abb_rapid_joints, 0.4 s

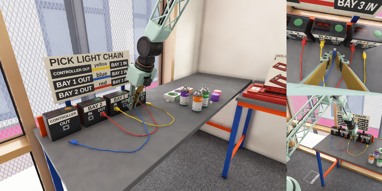R joints 1 63 82 1 11 -1, 1077 -10 70, 41 0 -91, 0 -100 0, 15. Torso joints 246. Camera 485 485 410, 66 -66 -35, -71 -71 -2
MoveAbsJ [0.6,62.5,82.0,0.7,11.1,-1.2], vmax, fine, tool0;
g_MoveTo 14.7;
Set_torso [246.4];

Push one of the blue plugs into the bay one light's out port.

MoveAbsJ [0.6,62.8,81.8,0.1,10.8,-0.6], vmax, fine, tool0;
g_MoveTo 0.0;
